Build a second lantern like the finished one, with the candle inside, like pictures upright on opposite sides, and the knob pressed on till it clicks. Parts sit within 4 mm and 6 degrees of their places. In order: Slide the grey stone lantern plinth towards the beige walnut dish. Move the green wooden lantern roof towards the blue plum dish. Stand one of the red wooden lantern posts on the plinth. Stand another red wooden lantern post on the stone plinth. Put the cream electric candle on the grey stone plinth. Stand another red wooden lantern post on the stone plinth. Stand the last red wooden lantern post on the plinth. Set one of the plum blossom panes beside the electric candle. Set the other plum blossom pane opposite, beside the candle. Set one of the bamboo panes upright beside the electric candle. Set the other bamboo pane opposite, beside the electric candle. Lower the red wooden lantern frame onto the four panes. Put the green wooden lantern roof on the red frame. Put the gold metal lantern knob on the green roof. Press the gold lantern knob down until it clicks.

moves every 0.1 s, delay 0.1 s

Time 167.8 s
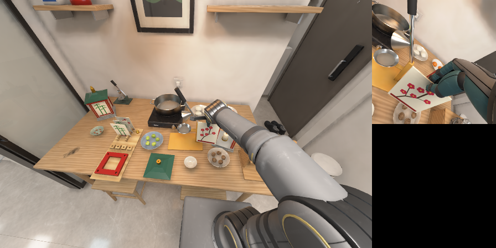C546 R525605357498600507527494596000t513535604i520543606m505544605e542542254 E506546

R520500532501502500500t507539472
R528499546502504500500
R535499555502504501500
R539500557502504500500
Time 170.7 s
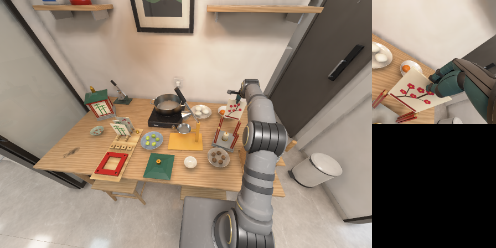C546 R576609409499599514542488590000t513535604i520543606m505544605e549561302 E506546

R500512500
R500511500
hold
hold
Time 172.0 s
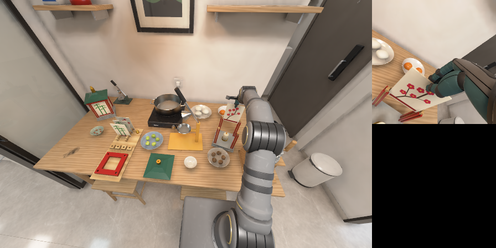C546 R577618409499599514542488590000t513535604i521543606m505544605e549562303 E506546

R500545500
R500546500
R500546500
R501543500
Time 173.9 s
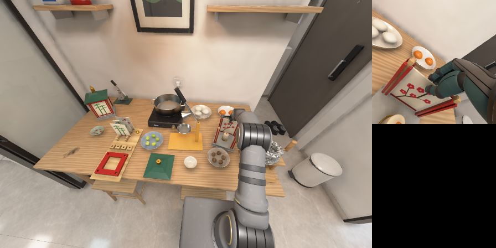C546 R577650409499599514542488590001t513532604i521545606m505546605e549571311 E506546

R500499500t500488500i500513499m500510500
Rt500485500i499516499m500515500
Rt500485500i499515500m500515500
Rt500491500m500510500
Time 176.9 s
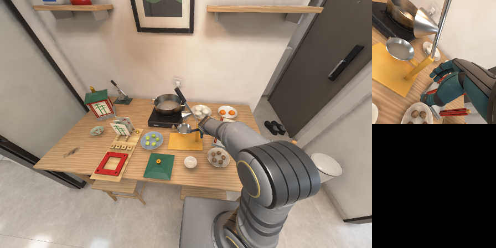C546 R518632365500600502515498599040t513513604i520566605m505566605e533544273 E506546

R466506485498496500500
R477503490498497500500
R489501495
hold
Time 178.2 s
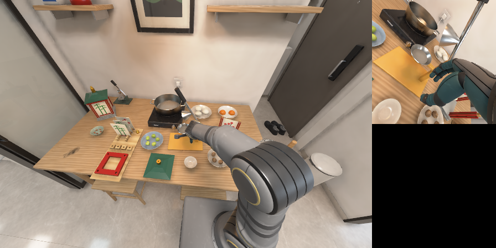C546 R506634359500600500509500600040t513513604i520566605m505566605e530545272 E506546

B499508500
B498518500
B497528500
B497537500
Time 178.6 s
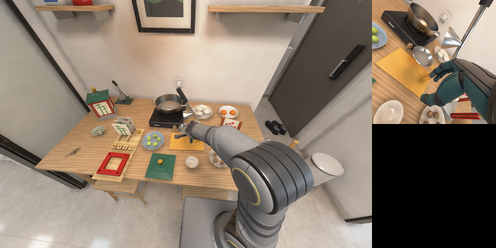C546 R505634359500600500509500600040t513513604i520566605m505566605e531545272 E506546

B496546500
B495554500
B494560500
B494566500
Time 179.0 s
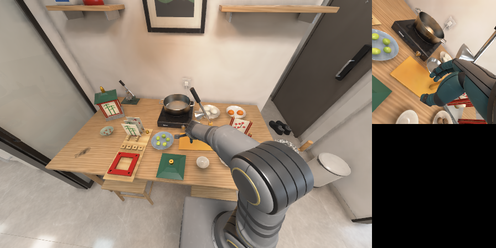C546 R505634359500600500509500600040t513513604i520566605m505566605e533545272 E506546

B494570499
B493574499
B493576500
B492576500
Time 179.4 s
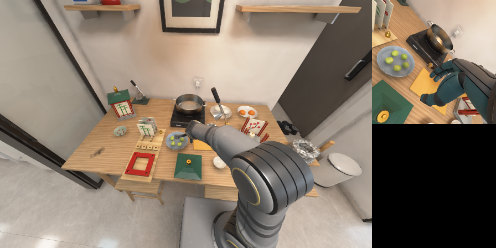C546 R505634359500600500509500600040t513513604i520566605m505566605e534545272 E506546

B493575500
B493573499
B494570500
B494565500
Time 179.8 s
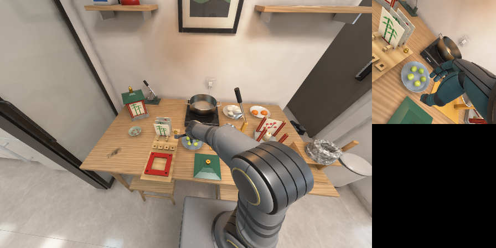C546 R506634359500600500509500600040t513513604i520566605m505566605e534545272 E506546

B494559500
B495552500
B496544500
B497536500
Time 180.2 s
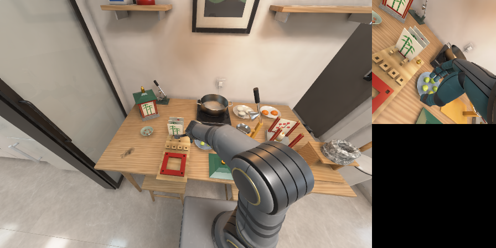C546 R506634359500600500509500600040t513513604i520566605m505566605e533545272 E506546

B497526500
B498516500
B499507500
hold
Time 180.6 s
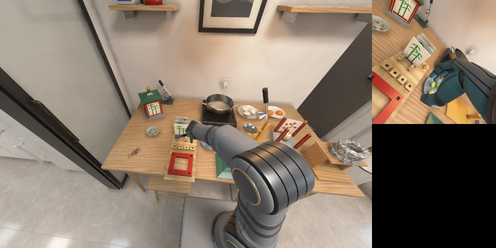C546 R506634359500600500510500600040t513513604i520566605m505566605e531545272 E506546

hold
hold
R500500501t500501500
R499501507500500501500t500505500i500494500m500494500
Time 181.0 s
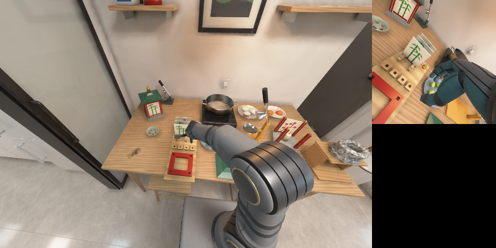C546 R506634359500600500509500600040t513513604i520566605m505566605e530545272 E506546

R498502516500500503500i500490500m500490500
R495505531501500505500t500504500i500495500m500495500
R492507544501500507500t500504500i500495500m500495500
R489509554501500509500
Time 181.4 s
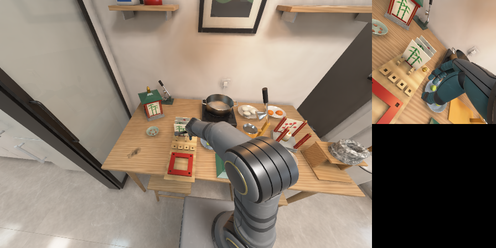C546 R504635366496600500510500600028t513518604i520558605m505558605e528546276 E506546

R489509558501500510500t500504500
R488509560502500510500t500504500
R488509560502500510500t501509498i499495499m500495498
R488509560502500510500t500501500i500499500m500499500
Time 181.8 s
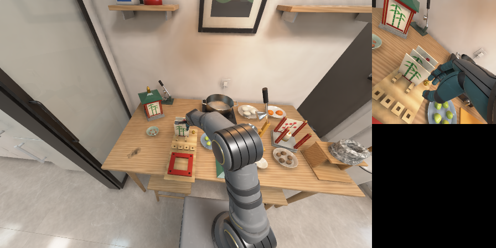C546 R499639386486599501510501600021t513522604i520556605m505556605e525553291 E506546

R488509560502500510500t500506499i500497499m500497499
R488509560502500510500t499497501i500502501m500502501
R488510558502500510500
R490510552502500509500
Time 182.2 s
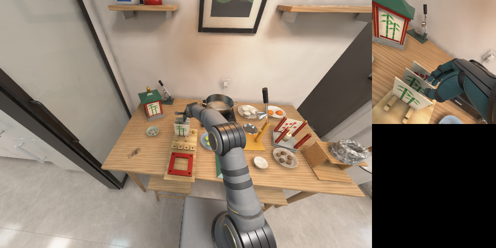C546 R494642407474597502510500600016t513525604i520554605m505554605e527567307 E506546

R492510542501500508500i500501500
R495510527
R498511514
R499508504501501501500
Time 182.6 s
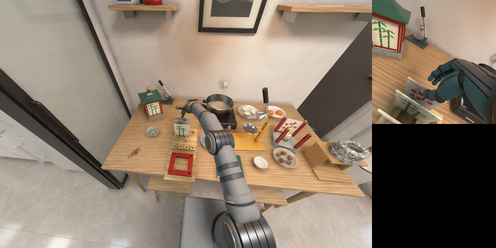C546 R491646420466594502509501600020t513523604i520556606m505555605e528587318 E506546

R500504501
hold
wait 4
R500498499
hold
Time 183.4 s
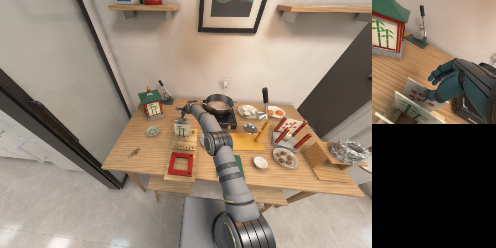C546 R491648421466594503510500599020t513523604i520556606m505555605e527590319 E506546

hold
hold
R502508500500499500500
R503516500
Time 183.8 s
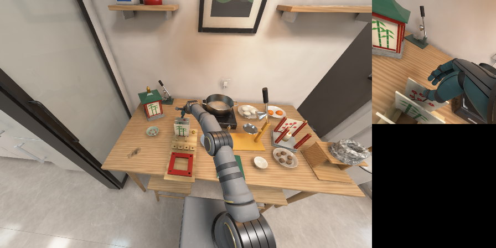C546 R491647421466594503510500599020t513523604i520556606m505555605e527589319 E506546

R503521500
R502519500
R501512500
hold
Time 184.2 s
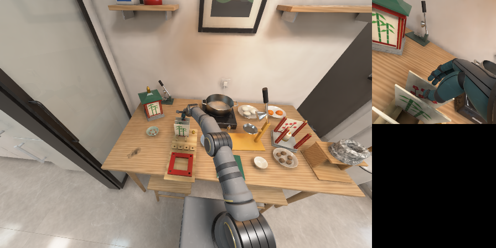C546 R491654421466594503509500600020t513523604i520556606m505555605e528592320 E506546

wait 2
Rt500503500i500497500m500497500
Rt500505500i500494500m500495500
Rt500505500m500495500
Rt500505500i500494500m500495500
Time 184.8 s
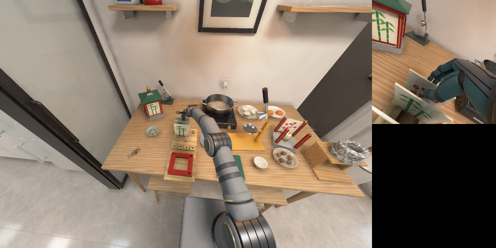C546 R491655421466594503509500600015t513525604i520553606m505553605e528593320 E506546

Rt500504500i500494500m500495500
Rt500504500i500494500m500495500
Rt500504500i500494500m500495500
Rt500505500i500498499m500499500
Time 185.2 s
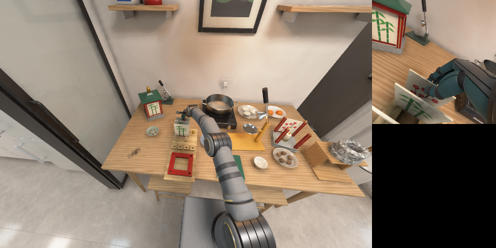C546 R491655421466594503509500600004t513530605i520547606m506547606e528593320 E506546

Rt500505500
R501496499t501508497i499493497m499494497
R501490499t503524487i496484493m498485492
R501482500t506537474i493476488m498478486
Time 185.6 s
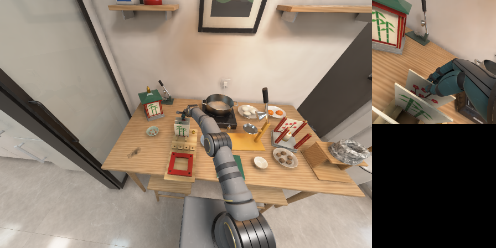C546 R491655421466594503509500600000t513533605i521546606m505546606e528593320 E506546

R501477499t507540470i492476487m497478485
R501479500t507541470i493476487
R501485499
Ri492477487
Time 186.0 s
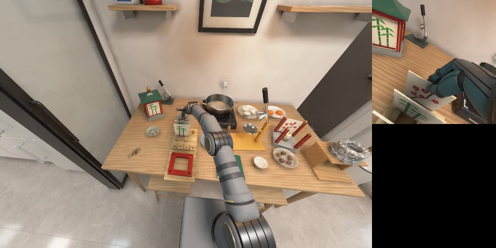C546 R491648421466594503509500600000t512534604i520542605m506543605e528590319 E506546

Rt508540470
R501499500
hold
hold
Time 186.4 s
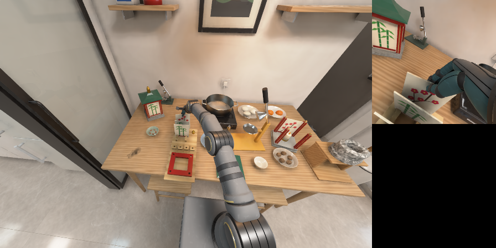C546 R491646421466594503509500600000t512534604i520542606m506544605e528589319 E506546

R504492499
R508483497500501500500
R515468495501502500500
R521456493
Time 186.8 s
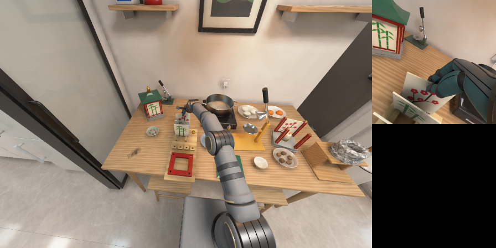C546 R492644421466594503510500600000t512535604i520542606m506544605e529587318 E506546

R526446493501502500500
R527443492500502501500
R529443491500503501500
R530444488500504500500
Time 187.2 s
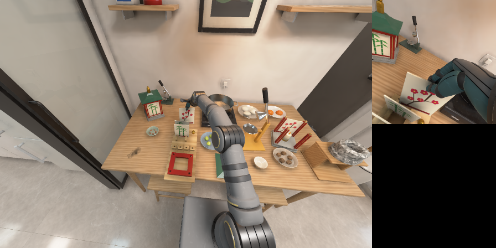C546 R500628419466594505512499599000t512535604i520542606m506544605e533576314 E506546

R534447484501504500500
R537451479501504500500
R542459473501505500500
R544467468501506500500
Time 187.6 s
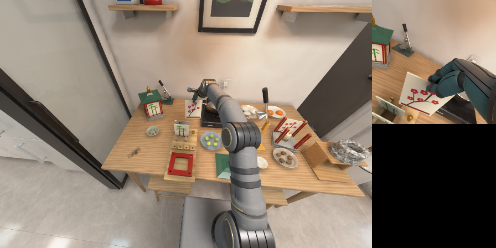C546 R511609414466594508517498599000t512535604i520542606m506544605e538564306 E506546

R547478463501506500500
R547486459501506500500
R547495456501506500500
R547501455501507500500
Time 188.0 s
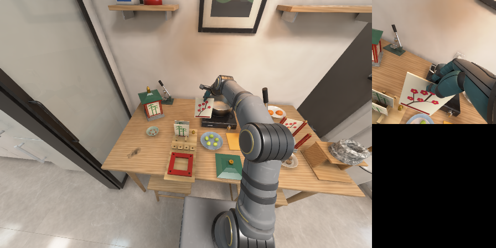C546 R527600402466593512524496597000t512535604i520542606m506544605e543552292 E506546

R546505455501507500500t509539470i492477486m497478484
R546506455501507500500
R546506455501506500500
R545506455501506500500
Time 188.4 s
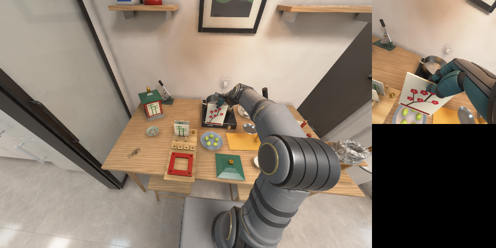C546 R543601386467593517532494595000t512535603i520542606m506544605e545545276 E506546

R542505459500506500500
R536504465500505500500
R527503475500504500500
R518502483
